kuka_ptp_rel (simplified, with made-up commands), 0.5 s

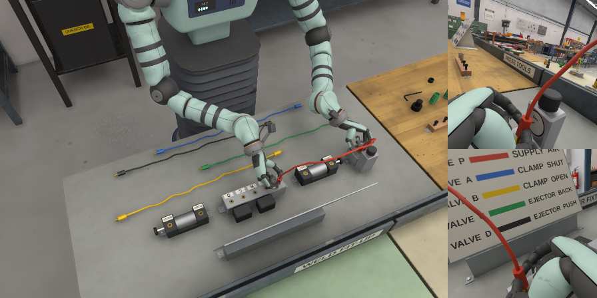R joints 31 4 -39 73 -21 -53 148, 581 9 59, 57 61 -55, 72 -69 -3, 2, tips 16 28 90, 15 48 92, 5 38 53. L joints 20 29 -28 86 -14 -68 167, 575 303 57, 81 -19 -55, -24 -97 -1, 2, tips 15 -28 90, 15 -48 91, 5 -38 53. Torso joints 245. Base. Camera 1046 -336 969, -57 20 -80, 37 93 -2

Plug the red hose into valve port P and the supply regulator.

R: PTP_REL {A1 -0.28, A2 0.05, A3 -0.12, A4 -0.02, A5 -0.37, A6 0.17, A7 0.25}
R: GRIP(0.1)
R: SET_thumb({thumb_x 0.1, thumb_y 6.5, thumb_z -3.8})
R: SET_index({index_x 1.4, index_y -6.8, index_z -4.9})
L: PTP_REL {A1 -0.63, A2 -1.11, A3 1.29, A4 -0.32, A5 -1.20, A6 1.07, A7 -1.21}
L: GRIP(0.0)
